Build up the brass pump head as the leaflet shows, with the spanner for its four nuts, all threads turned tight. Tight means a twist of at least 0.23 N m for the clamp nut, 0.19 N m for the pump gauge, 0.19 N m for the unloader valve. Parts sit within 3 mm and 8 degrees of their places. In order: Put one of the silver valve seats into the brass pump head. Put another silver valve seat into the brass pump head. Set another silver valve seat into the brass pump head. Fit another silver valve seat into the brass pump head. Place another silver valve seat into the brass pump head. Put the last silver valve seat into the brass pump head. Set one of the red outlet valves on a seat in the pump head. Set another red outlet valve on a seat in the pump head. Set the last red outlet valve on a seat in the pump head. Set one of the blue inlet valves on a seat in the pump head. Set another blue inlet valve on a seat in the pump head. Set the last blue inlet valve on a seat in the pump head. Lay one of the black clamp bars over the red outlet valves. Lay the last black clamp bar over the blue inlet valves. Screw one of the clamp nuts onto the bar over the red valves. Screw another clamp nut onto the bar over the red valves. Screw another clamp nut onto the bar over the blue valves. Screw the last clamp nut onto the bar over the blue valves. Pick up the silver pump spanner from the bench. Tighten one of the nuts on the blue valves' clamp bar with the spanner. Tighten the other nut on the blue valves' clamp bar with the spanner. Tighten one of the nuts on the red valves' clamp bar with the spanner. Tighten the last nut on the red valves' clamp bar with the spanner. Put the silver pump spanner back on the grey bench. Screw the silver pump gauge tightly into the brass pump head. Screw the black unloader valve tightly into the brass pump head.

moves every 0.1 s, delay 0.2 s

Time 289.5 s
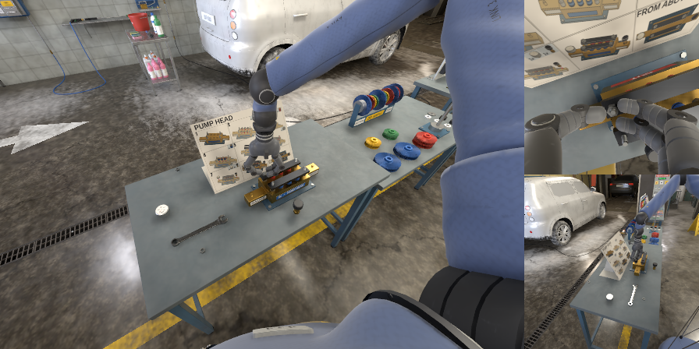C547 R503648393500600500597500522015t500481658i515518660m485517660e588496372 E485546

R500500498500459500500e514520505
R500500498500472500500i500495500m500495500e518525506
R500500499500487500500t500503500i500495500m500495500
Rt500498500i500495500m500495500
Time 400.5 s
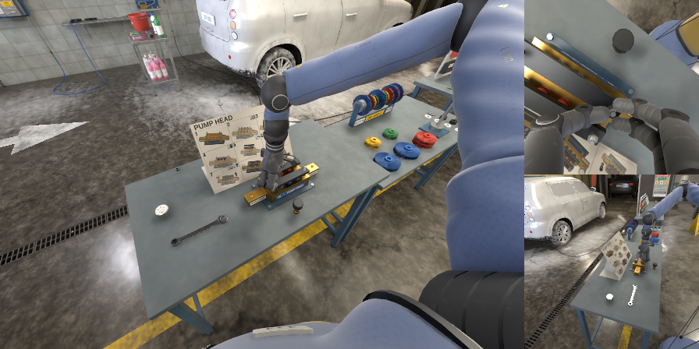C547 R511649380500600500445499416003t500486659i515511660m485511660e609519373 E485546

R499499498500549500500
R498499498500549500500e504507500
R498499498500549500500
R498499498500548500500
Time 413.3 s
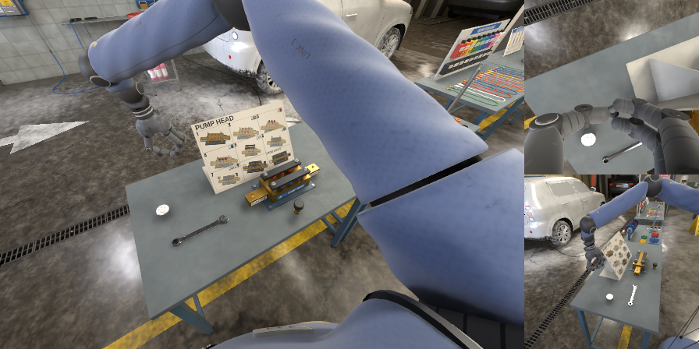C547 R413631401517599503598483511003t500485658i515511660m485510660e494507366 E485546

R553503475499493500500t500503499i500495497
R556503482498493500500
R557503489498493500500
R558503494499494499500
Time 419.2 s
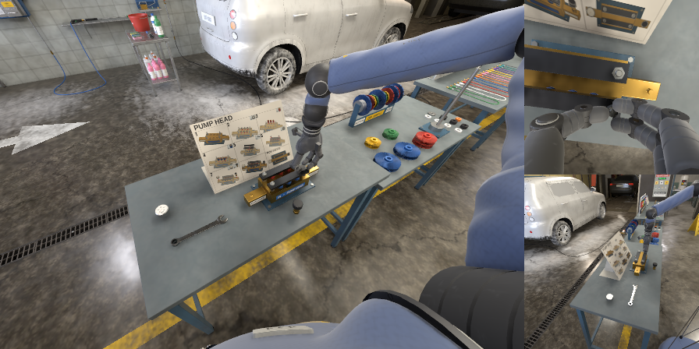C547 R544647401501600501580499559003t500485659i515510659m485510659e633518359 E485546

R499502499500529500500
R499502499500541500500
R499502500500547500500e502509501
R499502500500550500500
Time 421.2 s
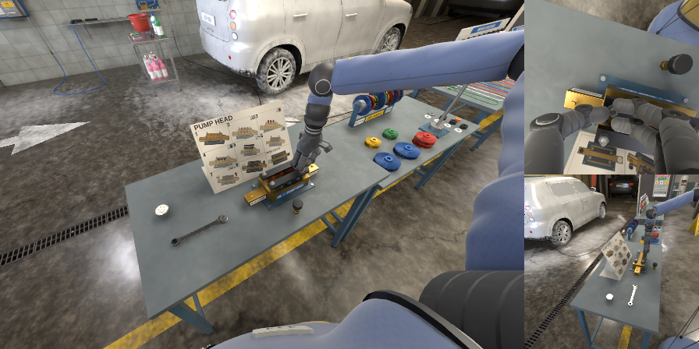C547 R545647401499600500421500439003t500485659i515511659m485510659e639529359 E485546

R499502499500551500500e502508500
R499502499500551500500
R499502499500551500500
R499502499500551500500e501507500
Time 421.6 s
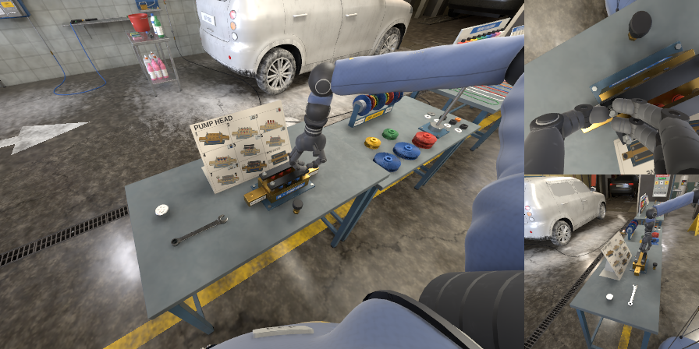C546 R545648401499600500400499508003t500485659i515510660m485510660e639532359 E485546

R499502499500551500500
R498502499500551500500
R498502499500552500500e500507501
R498502499500549500500e498497501
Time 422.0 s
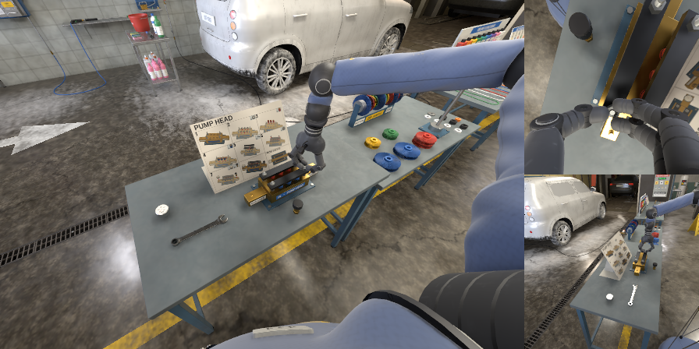C546 R545647401499600500430499572003t500485659i515510660m485510660e640533358 E485546

R498502499500543500500e495485501
R499502499500532500500t500503498i500498499m500498499e494486501
R499502499500517500500t500501500i500499500m500499500
Rt500499500i500501500m500502500
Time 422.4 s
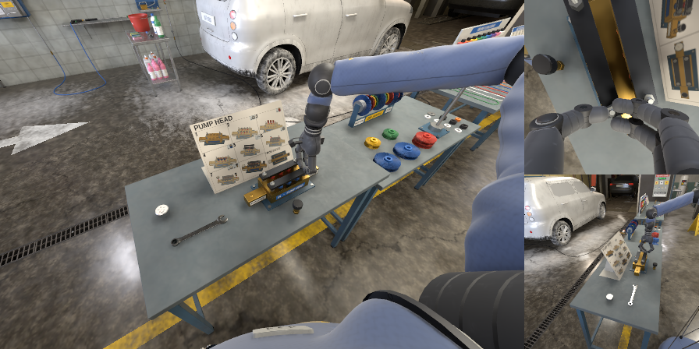C547 R545648401499600500488500599003t500485659i515510660m485509660e639532359 E485546

Rt500497500i500503500m500503500
Rt500496500i500505500m500505500
Rt500495500i500506500m500506500
Rt500496500i500505500m500505500
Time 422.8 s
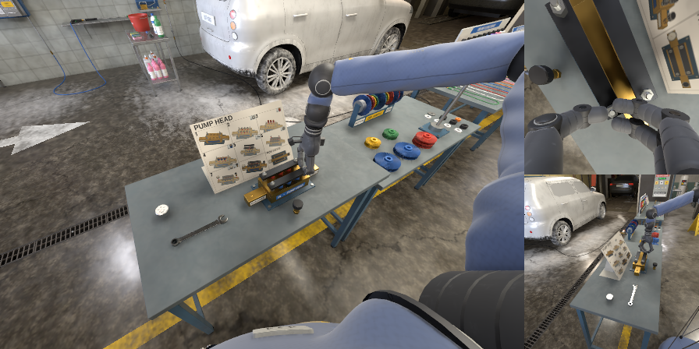C547 R545648401499600500497500600006t500483659i515511660m485511659e639530358 E485546

Rt500498500m500504501
Rt500501500
Rt500502500
hold
hold
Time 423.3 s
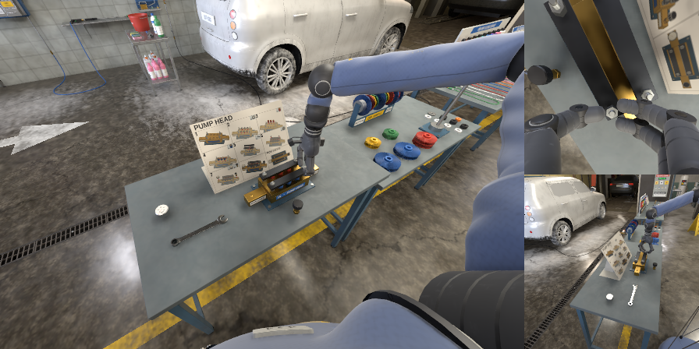C547 R545648400499600500497500600015t500480659i515517660m485517660e639530358 E485546

R499497499500486499500
R499496499500471499500
R499496499500459500500e500496499
R500497498500453500500e499494499
R500497499500451500500
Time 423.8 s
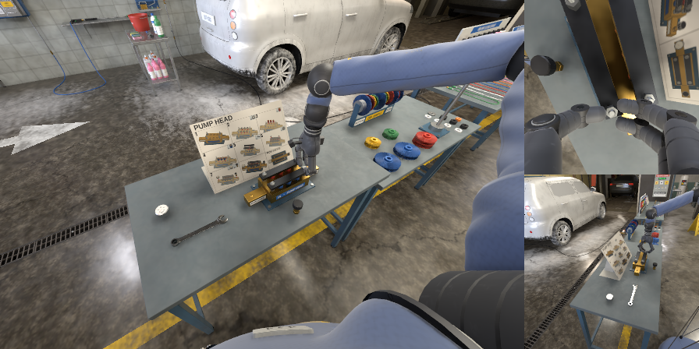C547 R545648400500600500477500597014t500480659i515517660m485517660e638529359 E485546

R500498499500450500500e501496499
R500499499500450500500
R499499499501450500500e498495500
R499499499501450500500
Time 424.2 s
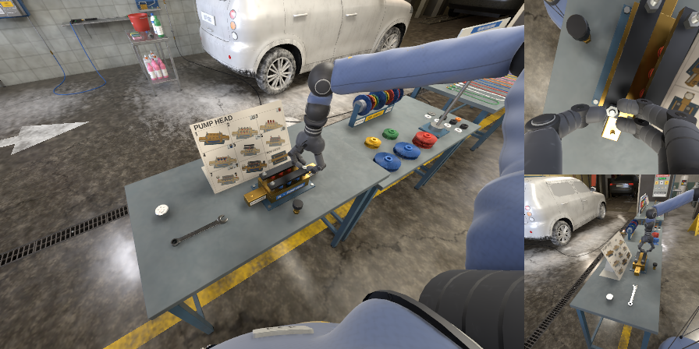C547 R545647400500600500420500561014t500480659i515517660m485517660e638527358 E485546

R499498500501450500500
R500498499500450499500e497496501
R499498499500450499500
R498498499500451500500e497493500
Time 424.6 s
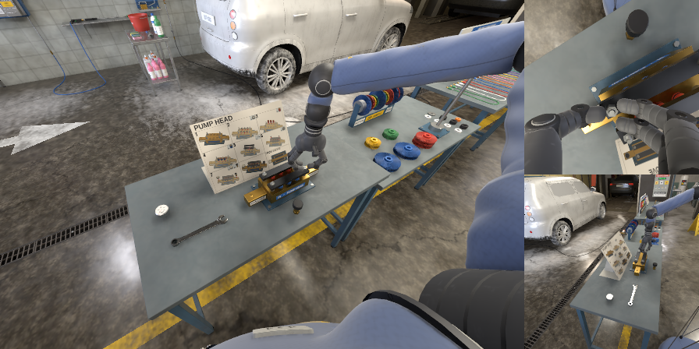C547 R545648401499600500400499493014t500480659i515517660m485517660e637525358 E485546

R499499500500451500500
R499498500500450500500e498494500
R499498499501450500500
R499498499501450500500e497493500
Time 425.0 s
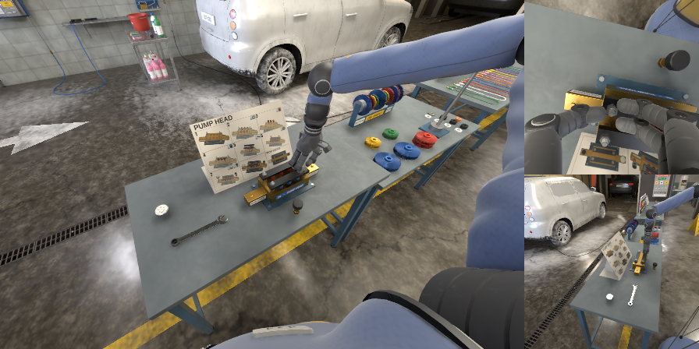C547 R545647401500600500429500430014t500480659i515517660m485517660e636521358 E485546

R499499498500450500500
R498498499500450500500
R499499498500450500500e497494500
R499498499501450500500
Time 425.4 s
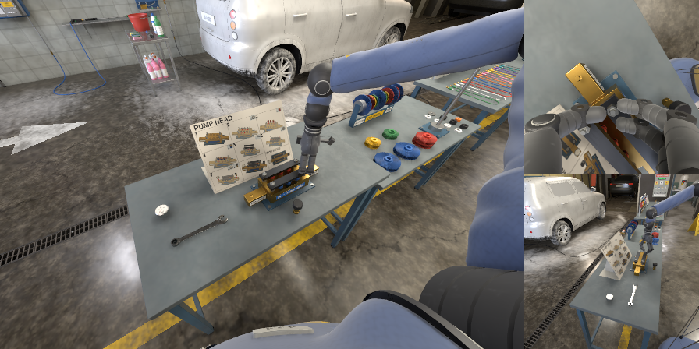C547 R544647401499600500493500400014t500480659i515517660m485517660e634518358 E485546

R498498499501450500500
R499499498500451500500e495494501
R499498498500451500500
R498498498501450500500
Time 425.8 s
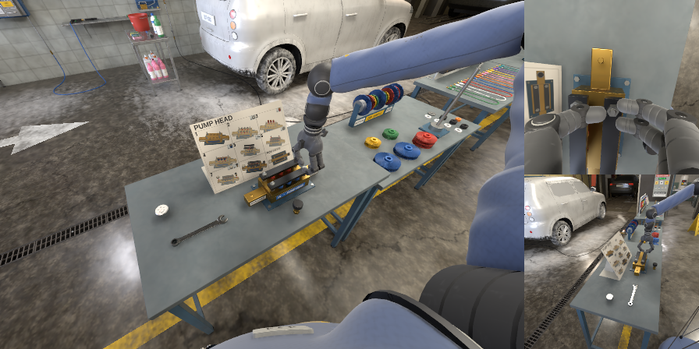C547 R544647401500600500561500421014t500480659i515517660m485517660e633515358 E485546

R499498498501450500500e497494500
R500499497500450500500
R499500498500450500500t500501500m500499500
R499501498500454500500t500505500i500496501m500495500e501505501
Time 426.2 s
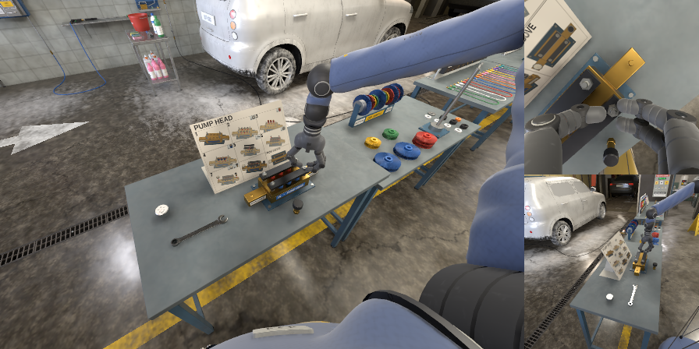C547 R544647401500600500598500480014t500480659i515517660m485517660e631512358 E485546

R500500499501459500500e506518501
R500499498501472500500t500505500i500495500m500495500
R500499498500487500500t500504500i500495500m500495500
Rt500499500i500495500m500495500
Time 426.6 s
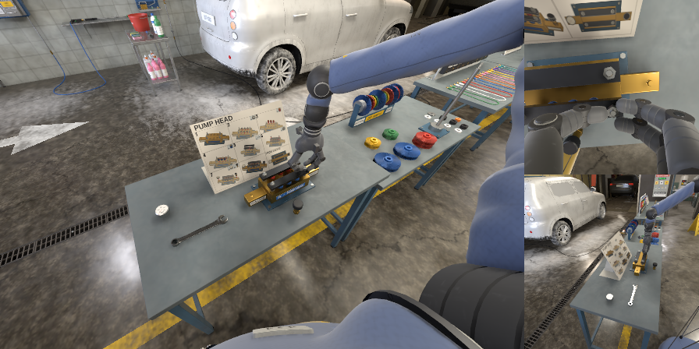C547 R544648401500600500590500544008t500484659i515515660m485514660e632513359 E485546

Ri500495500m500495500
R499499499500510500500t500501499i500499499m500499499
R499500499500523500500t500505498i500498498m500498498
R498500499500536500500
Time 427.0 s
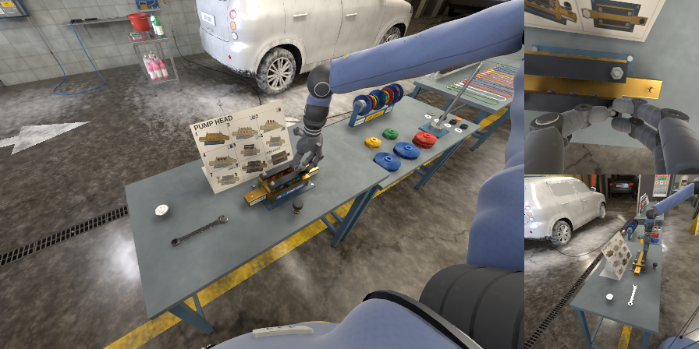C547 R544648400500600500584500555004t500484659i515510661m485510661e632514359 E485546

R499499499500545500500t500505498i500497498m500496498
R499499499500550500500i500496498e504510500
R500499499500551500500t500505498m500494497
R499499499500550500500
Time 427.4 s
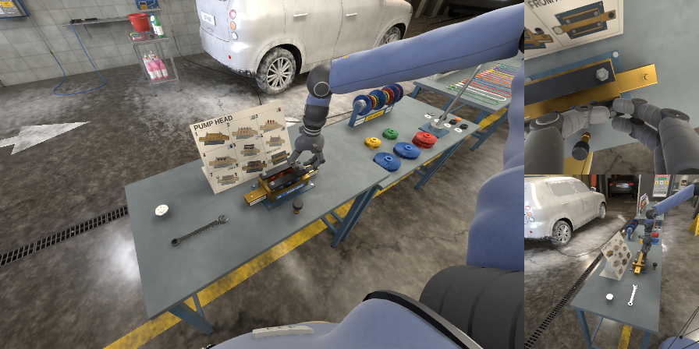C547 R544648401500600500599500512003t500486659i515511660m485511661e634517359 E485546

R500499499500550500500e502509501
R500499499500550500500t500506497i500495497
R499499499500550500500
R500499499500550500500e503508500
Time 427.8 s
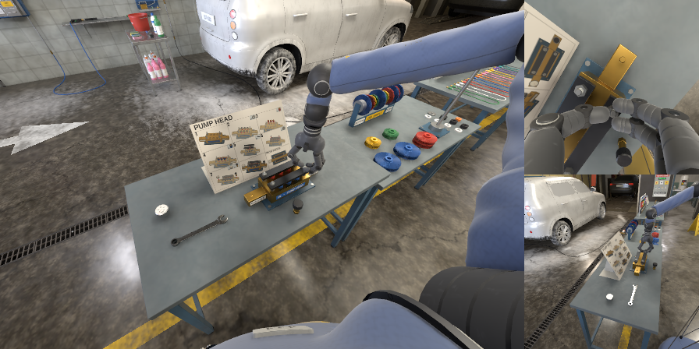C547 R544648401500600500583500444003t500485659i515511660m485511661e635520359 E485546

R500499498500550500500
R500499498500550500500
R500499498500550500500e502508500
R499499498500550500500
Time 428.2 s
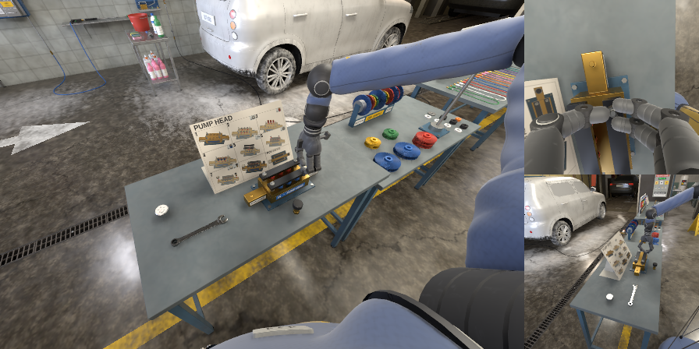C547 R544648401500600500525500403003t500485659i515511660m485511661e636523359 E485546

R499499498500550500500
R499499498500550500500e503508500
R499499498500550500500
R499499498500550500500e502507500
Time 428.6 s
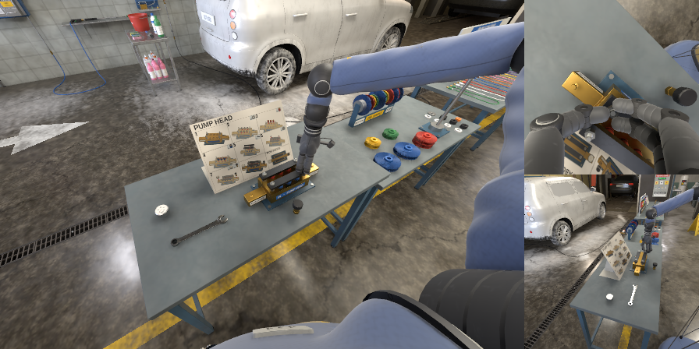C547 R545648401500600500455500411003t500485659i515511660m485511661e637526358 E485546

R499499498500550500500
R499499498500550500500e502507500
R498499498500550500500
R498499498500550500500e502507500
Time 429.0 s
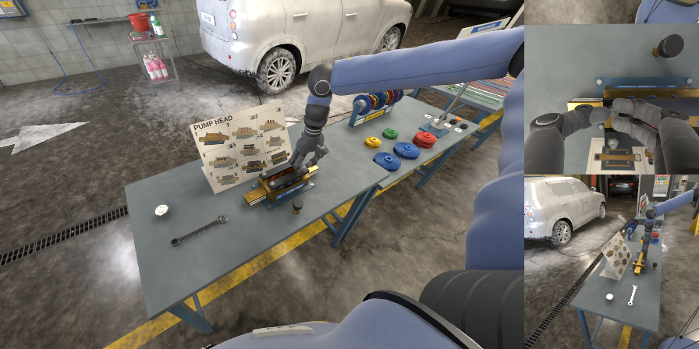C547 R545648401500600500407500462003t500485659i515511660m485511661e638528358 E485546

R498499498500550501500
R498499498500550501500e502506499
R498499498500550500500
R498499499500550500500
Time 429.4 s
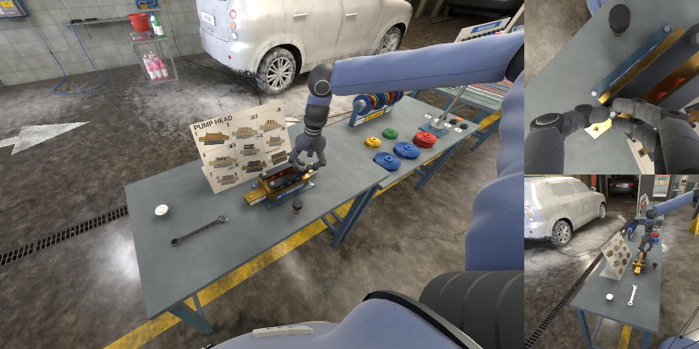C547 R545648400500600500406500533003t500485659i515511660m485511661e639531358 E485546

R498499499500550500500e502508500
R498499499500548500500e501502500
R498499499500543500500e498490500
R498499499500534500500t500504498i500497498m500496498
